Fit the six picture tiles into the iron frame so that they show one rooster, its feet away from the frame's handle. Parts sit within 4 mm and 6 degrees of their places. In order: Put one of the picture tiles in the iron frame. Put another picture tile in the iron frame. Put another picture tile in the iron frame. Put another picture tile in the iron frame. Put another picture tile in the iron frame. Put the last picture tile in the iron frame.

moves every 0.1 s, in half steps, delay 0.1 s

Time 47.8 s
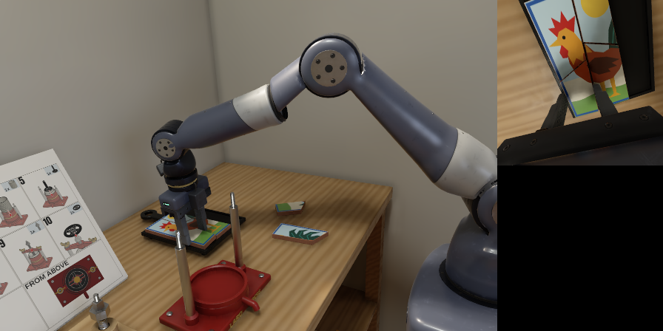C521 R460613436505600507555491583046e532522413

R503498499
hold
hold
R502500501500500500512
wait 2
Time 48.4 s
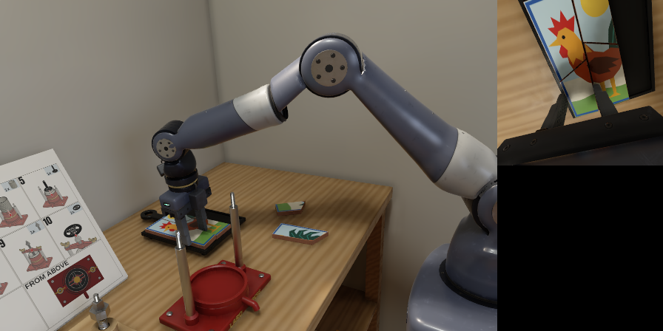C521 R460613436505600507555491583048e532522413

hold
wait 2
R504480502499506502500
R508462506499516502500
R519444525501536503500
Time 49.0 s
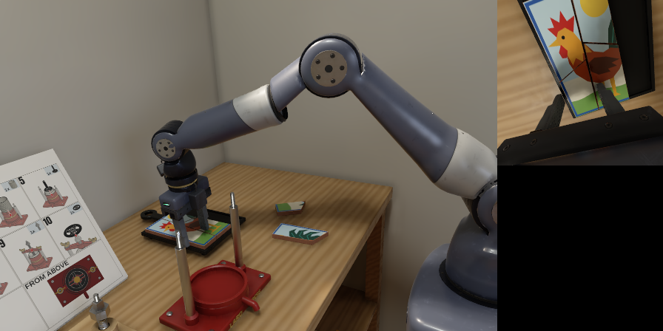C521 R460612437505600507556491582058e532521413

R530438542502554505511
R546446555501570507500
R562464560501582507500
R571482556501586507500
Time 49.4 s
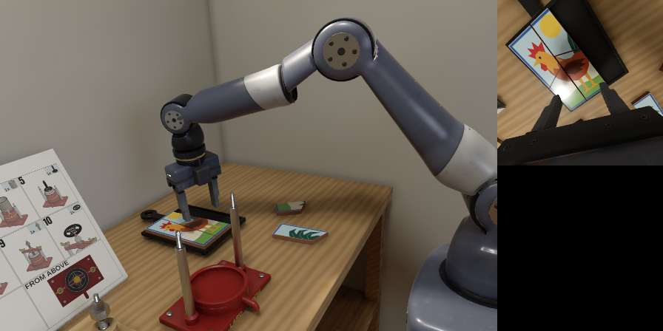C521 R466601444504600506583493556069e539515416

R577492547501590507500
R576498536499588506500
R578502532500588504500
R578504532500590504500
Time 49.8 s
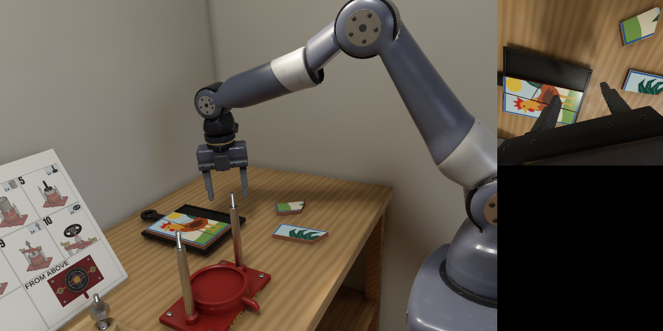C521 R481599455502600504600498493069e550507419

R579506530500590504500
R580504531500590504500
R581504534498588504500
R581504539499584502500
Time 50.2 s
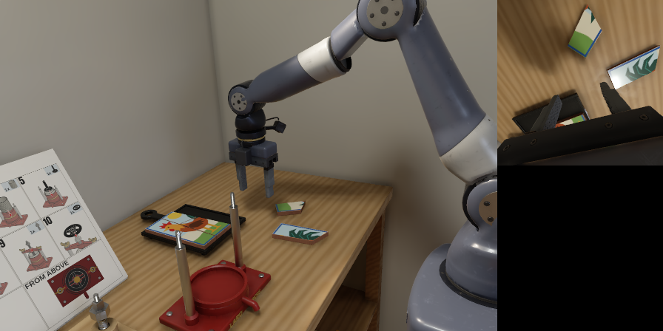C521 R498600462501600502573501432069e560501421

R577510543499576502500
R563524536499562502500
R546536528499548502500
R526536515500532500500
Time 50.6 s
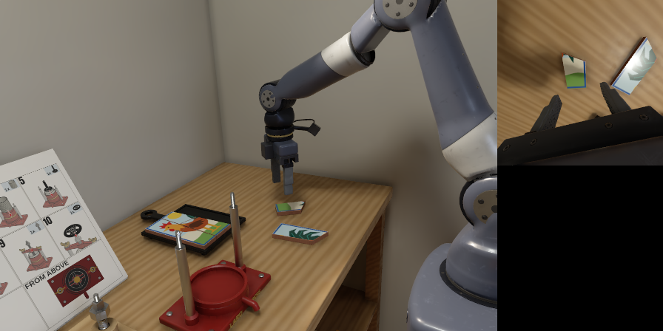C521 R514603471500600501525501403069e568499424

R511528505500518500500
R504516502500508500500
hold
hold
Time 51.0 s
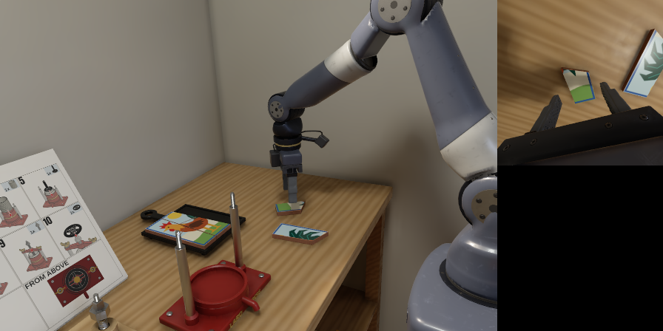C521 R517610473500600500508500400069e567500427

R501498498
hold
hold
R501500498
hold
hold
R500500500
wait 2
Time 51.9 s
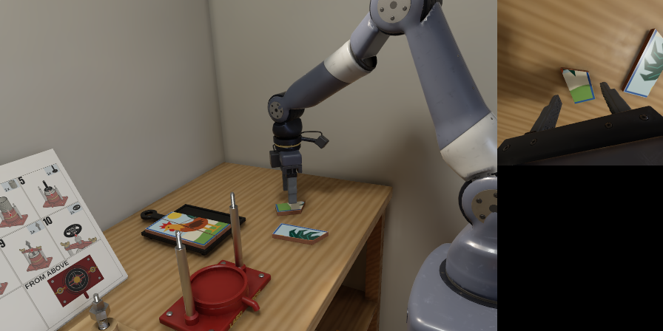C521 R517610473500600500508501400069e567501427

R501510498
R501524498
R501530498
R500528500500500500489
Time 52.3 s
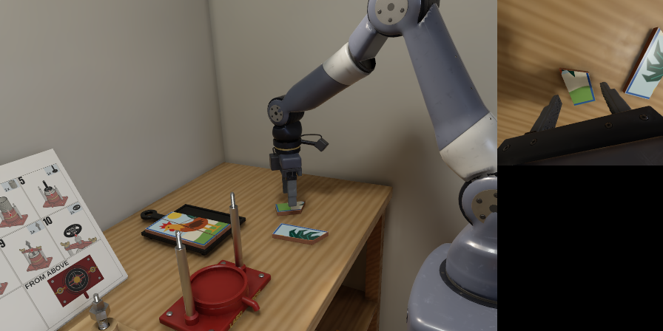C521 R517612472500600500508500400069e565501427

R502522501
R502516501
R503508499
R501504498
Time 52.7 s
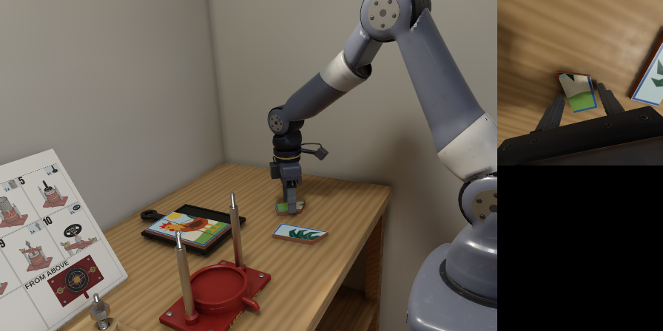C521 R517618473500600500508500400058e563503429

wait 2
R502498501500500500460
R502498501500500500460
R502498501500500500460
hold
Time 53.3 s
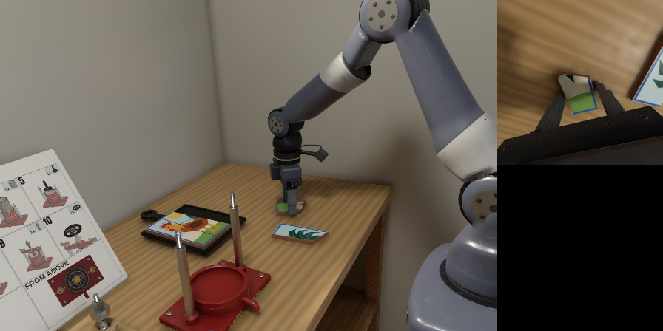C521 R517618473500600500508500400058e563504430

hold
R501500498
R501500498500500500460
R501500498500500500490
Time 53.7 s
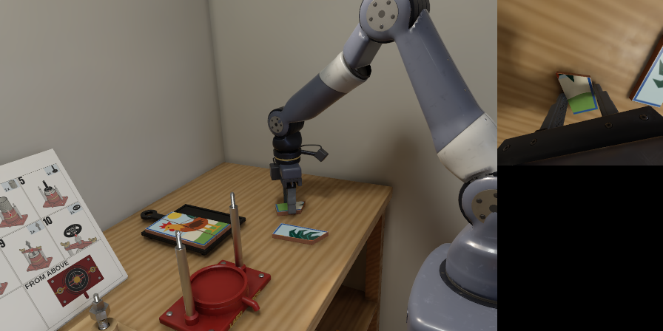C521 R517618473500600500508500400047e563504430

R503500499500500500490
R503500499500500500490
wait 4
R501484498500492500500
R501466498499482502500
R498444495499462502500
R494432490497442501500
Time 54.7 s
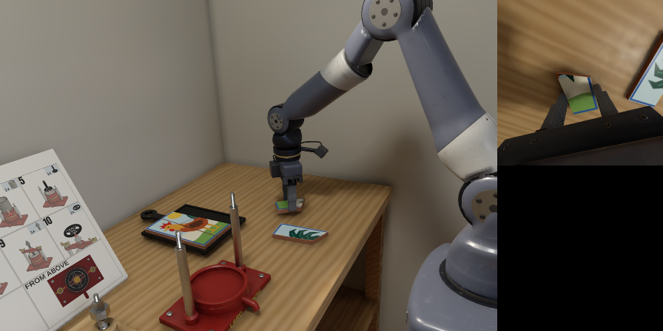C521 R517615472500600500514500401047e565502428

R477436479497426501500
R460450473496418503500
R449462477498414504500
R444468483497410505500
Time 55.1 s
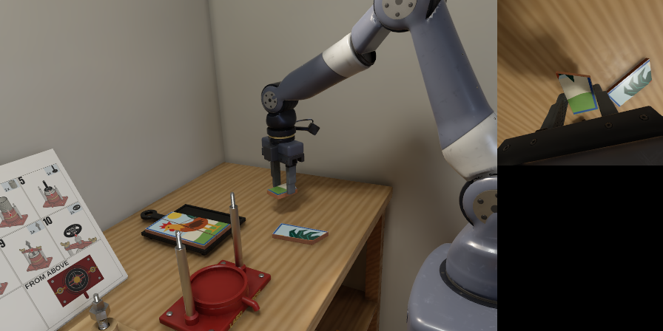C521 R512602468499600498561499421047e567499423

R442476487497412505500
R442480487497412505500
R440486486499410506500
R440490486501410507500
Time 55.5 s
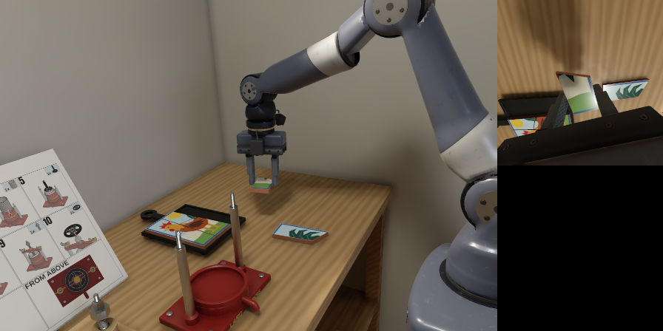C521 R499597465498600495597501477047e562501423

R438498485501414507500
R437506482499414506500
R438518480500416509500
R445530481500420509500
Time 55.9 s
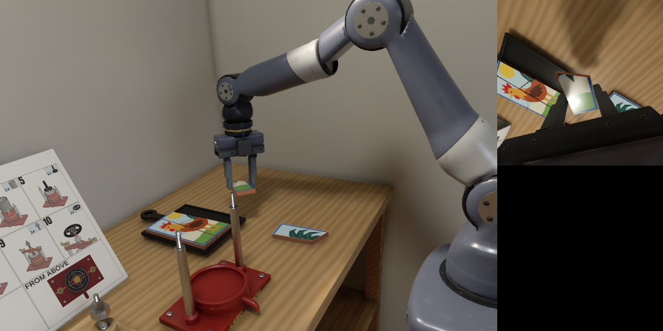C521 R485596461497600493591506541047e554506424

R458540486501434507500
R471544490501448507500
R487536494502466505500
R499524497501480503500
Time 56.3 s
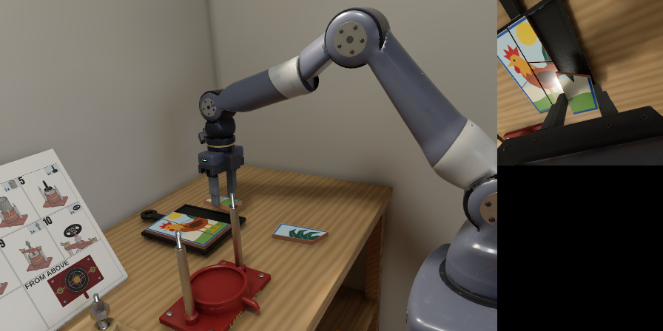C521 R475605458495600491559510580047e546513426

R502510501499490502500
R502502501
hold
R503498499
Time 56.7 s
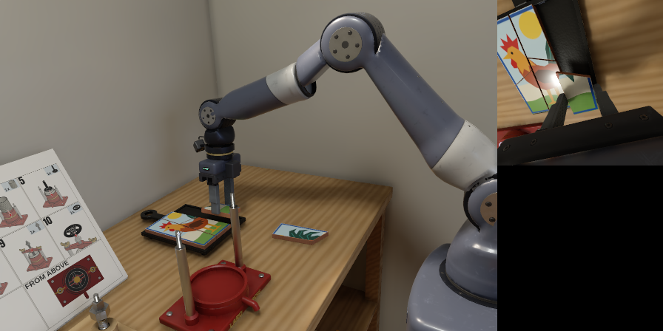C521 R474608458495599491550511586047e544514426

hold
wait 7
R504500500502500501500
R504504500
R503504499
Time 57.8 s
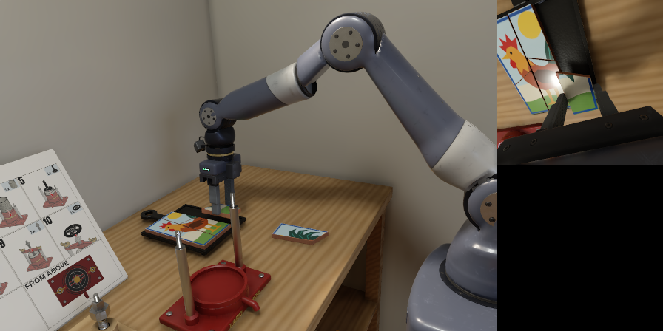C521 R475609458495599491551510586047e545514426

R503506499501500498500
R503510499
R503512499
R503512499
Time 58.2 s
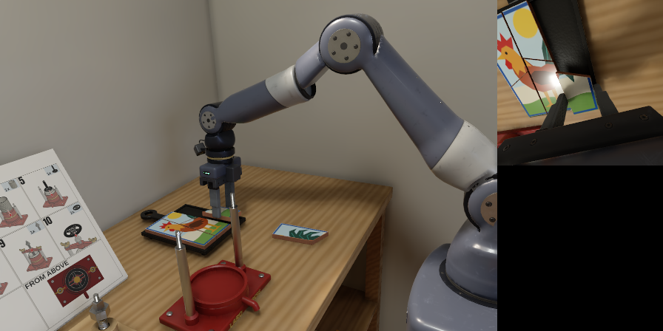C521 R475611458496600492551509586047e544515426

R503510499
R502506501
R502504501
hold
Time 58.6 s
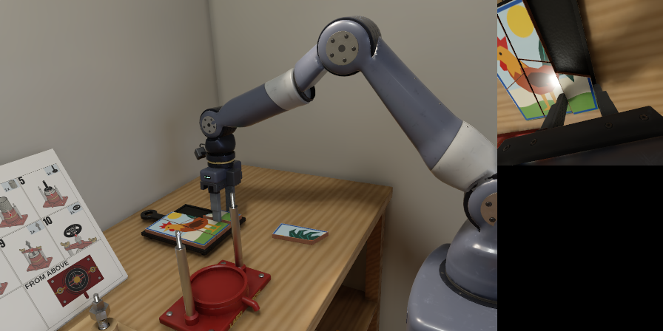C521 R475613458496600492551509586047e543516427

hold
hold
R503498499500500500512
hold
hold
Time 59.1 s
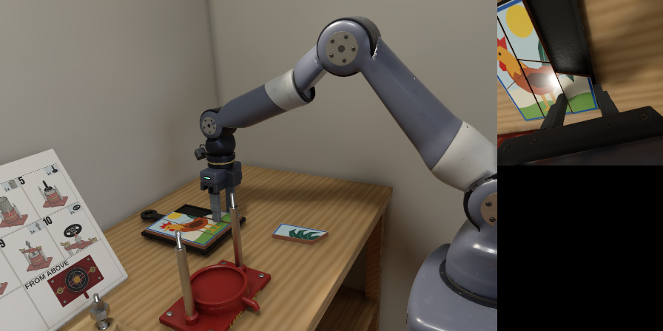C521 R475614458496600492551509586053e543516427

hold
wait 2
R505480498
R515462496
R544446484502500501500
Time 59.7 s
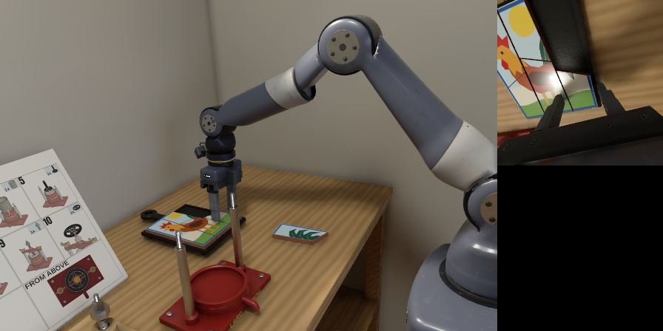C521 R475611458496600492551509586059e544515426

R574444468503498499514
R600456452505496498500
R615476441506494496500
R621490442506494496500
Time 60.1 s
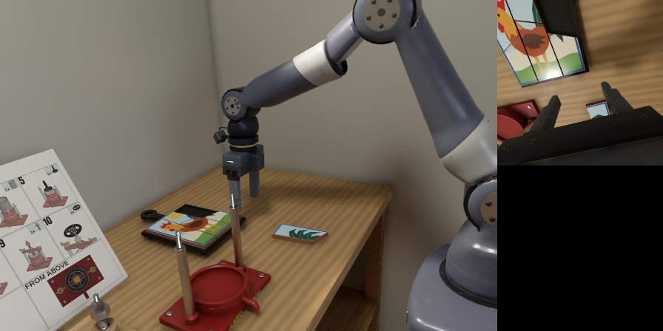C521 R492601450496600495549506587073e557503419

R618500452506494496500
R596520470504494496500
R569538483503496495500
R538540492502498496500
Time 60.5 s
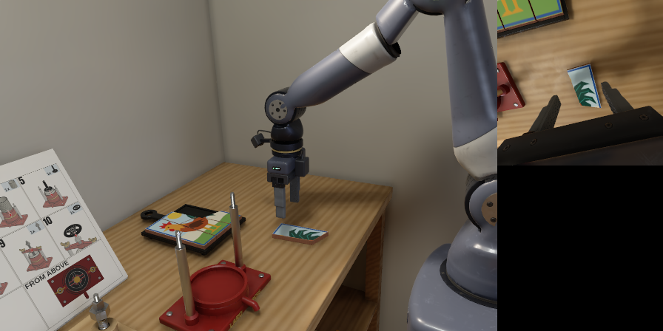C521 R515604441498600499545502589073e573493410

R517532497
R504518500
hold
hold
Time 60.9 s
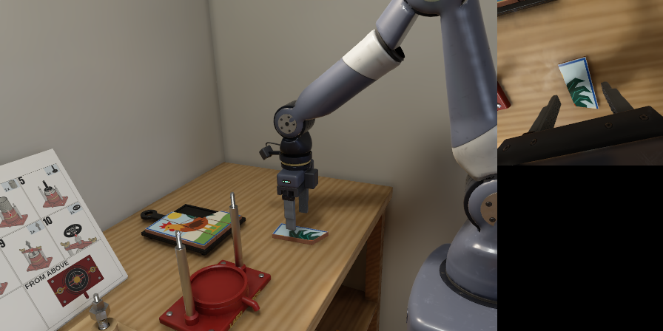C521 R518610440499600500545501589073e573494410

hold
R503512499
R503524499
R500530500501500498500
R500530500501500498489
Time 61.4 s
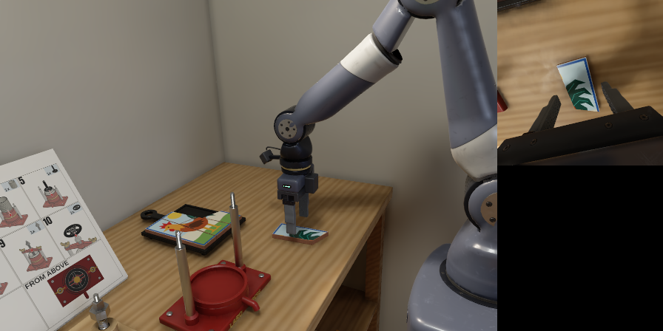C521 R518613440500600500545500589073e571494411

R500524500
R503516499
R502508501
R502504501
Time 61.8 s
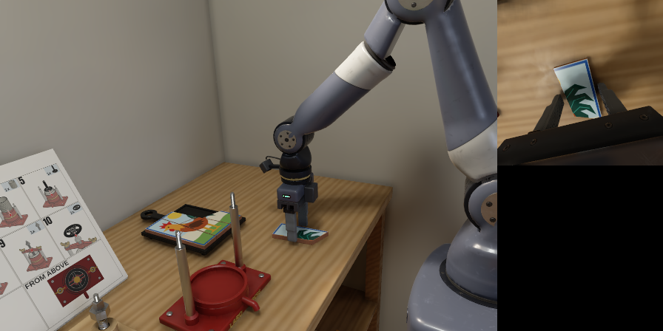C521 R518618440500600500545500589062e567496413

hold
hold
R500500500500500500460
R500500500500500500460
R502498501500500500460
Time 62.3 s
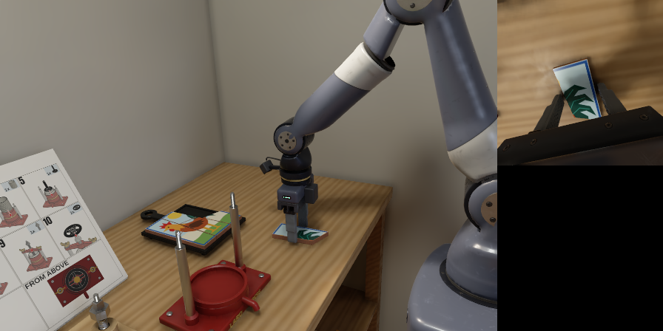C521 R518618440500600500545500589057e567496413

R503498499500500500490
R503498499500500500490
R500498500502500501490
hold
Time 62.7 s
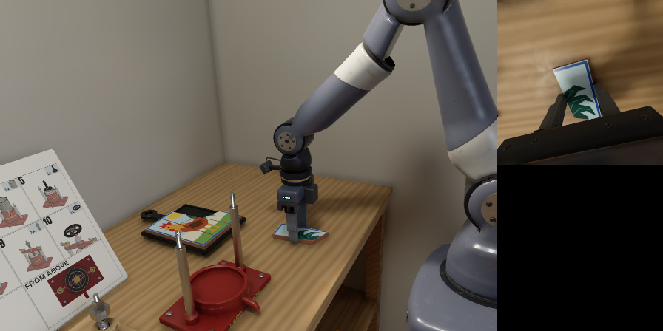C521 R518618440501600500545500589050e567496413

hold
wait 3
R501482503
R495462506
R476442517497500501500
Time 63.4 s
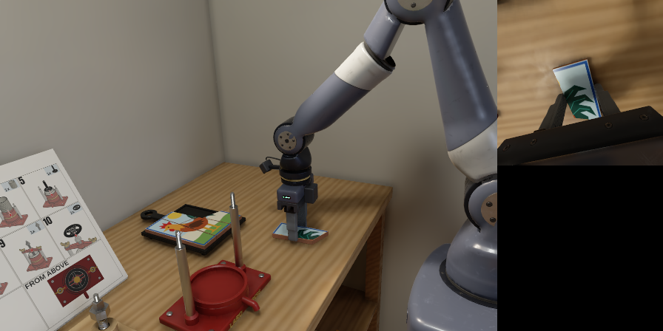C521 R518617440500600501545499589050e568496413

R453432532497502501500
R423440551496502503500
R402460558495504502500
R390480559494504504500
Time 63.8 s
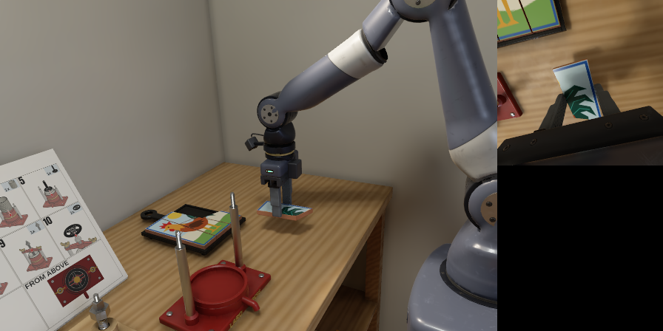C521 R507604447499600499546501589050e567496414

R386490557496504504500
R382496553496504504500
R377500548496504504500
R381498546496504504500
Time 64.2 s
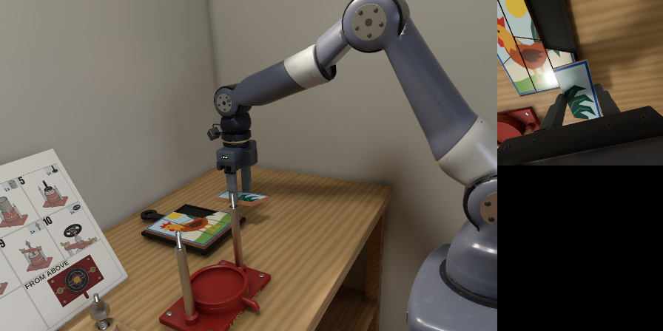C521 R483601459498600494548506587050e551508424

R390496541497502505500
R415512531
R440530521498502504500
R467532512
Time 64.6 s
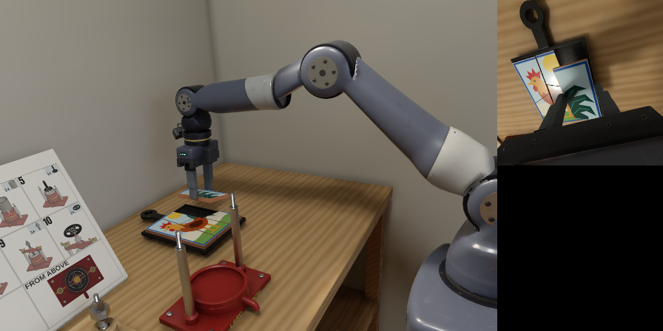C521 R460602468496600492550509586050e535528432

R490526506
R502512501
hold
R502498501
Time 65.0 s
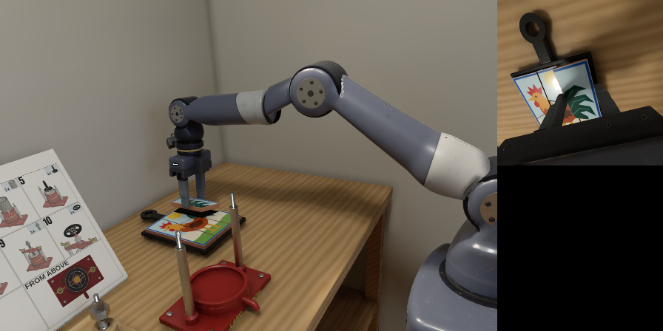C521 R455608469495599491550510586050e531535434

hold
R503498499
hold
hold
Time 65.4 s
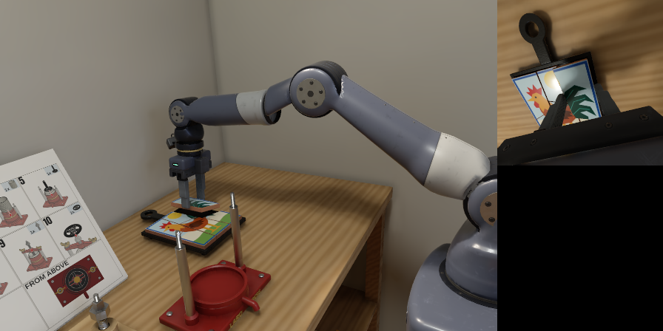C521 R455608469495599491550510586050e531535434

hold
R503500499
R503504499
R503506499
R502506501
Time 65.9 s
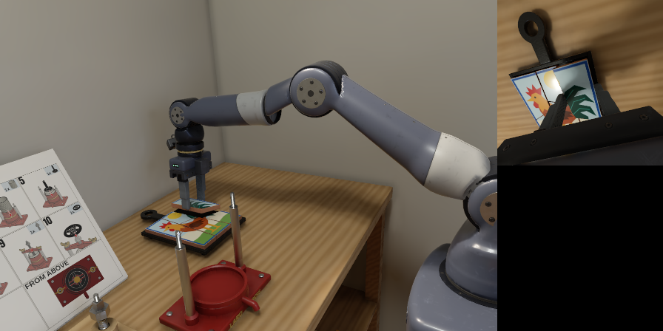C521 R455609469495599491550510586050e531535434

R502508501
R502510501
R503510499
R503510499
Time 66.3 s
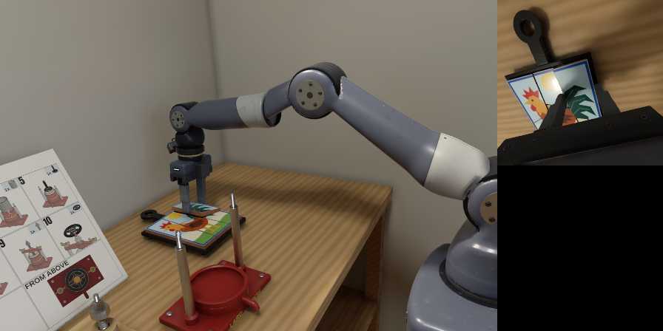C521 R455612469495599491550510586050e531536434

R503506499
R502504501
hold
hold
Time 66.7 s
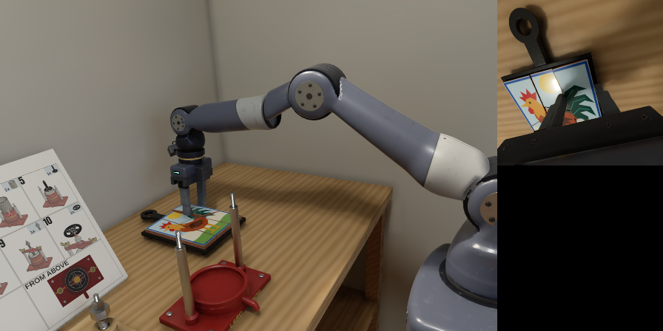C521 R455613469495599491550510586050e530536434

R503498499
hold
R503498499500500500512
hold
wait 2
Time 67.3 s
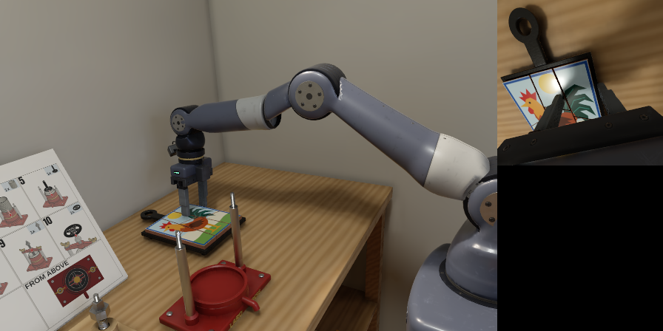C521 R455613469495599491550510586062e530536434

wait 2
R503480499
R503458499
R509428496
R516410490500500500527
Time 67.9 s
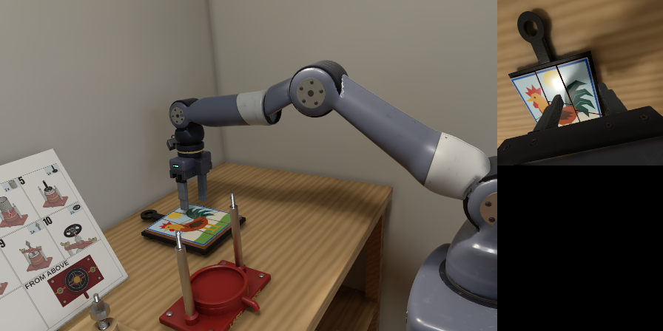C521 R455608469495599491550510586062e531535434

R528414485
R535436484
R528454489
R513468496
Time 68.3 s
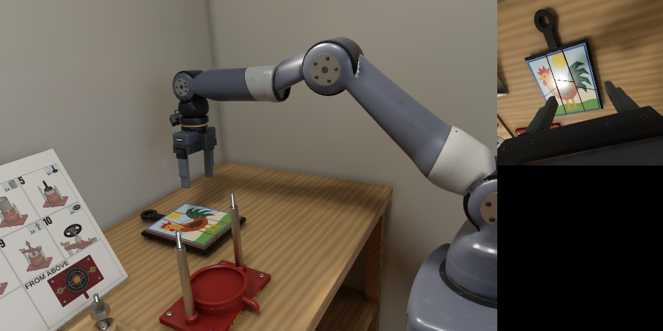C521 R461591466495599491550510586087e537525431

R505486498
hold
hold
hold
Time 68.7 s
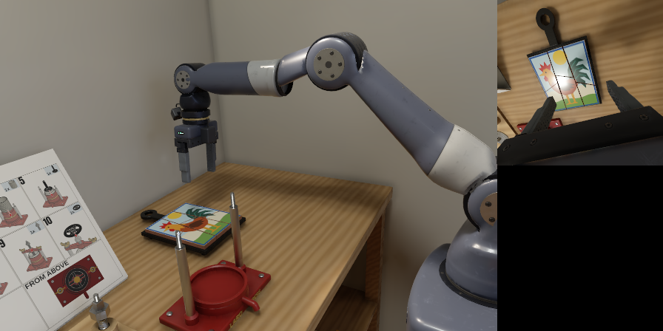C521 R462589466495599491550510586089e538522430

hold
hold
hold
hold
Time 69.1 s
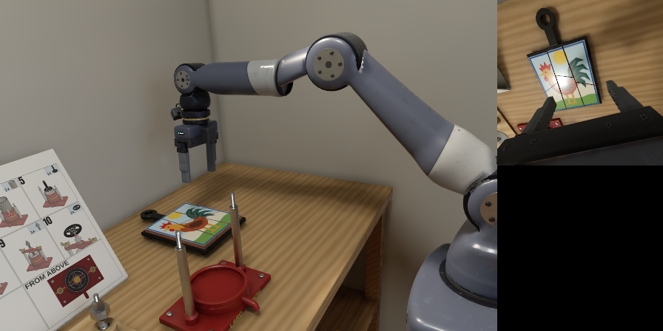C521 R462589466495599491550510586089e538522430

hold
hold
hold
hold
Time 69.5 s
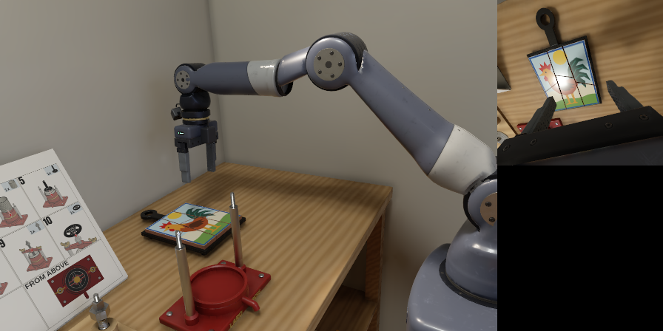C521 R462589466495599491550510586089e538522430

done
